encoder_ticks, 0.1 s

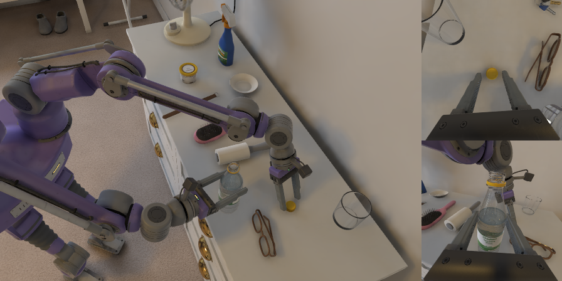R joints -14 37 132 80 44 90, 596 158 124, 51 84 -20, 85 -52 0, 59. L joints 8 59 93 18 62 138, 753 220 29, 38 -21 -90, -48 -87 0, 48. Torso joints 274. Camera 692 -288 885, -22 57 -79, 92 39 3
1885,2472,3546,2956,2544,3071,59,2134,2715,3106,2256,2750,3616,48,274

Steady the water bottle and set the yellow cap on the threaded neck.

1884,2473,3547,2955,2544,3072,56,2131,2737,3106,2254,2748,3621,44,274
